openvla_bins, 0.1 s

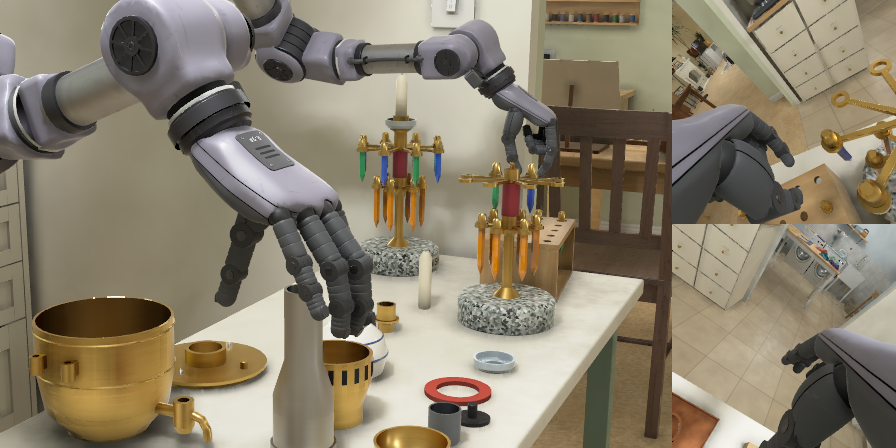R -35 60 804, -1 98 22, 88 11 -45, 96, tips 15 -12 123, 26 105 124, 5 106 125, -16 106 122, -40 102 103. L 318 -92 1711, -1 98 22, -98 -6 20, 12, tips 15 -27 124, 22 -66 126, 5 -44 74, -11 -40 66, -27 -38 59. Base. Camera 506, 1 -98 -22

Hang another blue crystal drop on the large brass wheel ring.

128 128 128 128 128 128 255 128 128 128 128 128 128 128 128 128 128 128 128 128 128 128 122 139 142 128 115 125 32 128 128 128 128 128 128 128 128 128 128 128 128 128 128 128 128 128 128
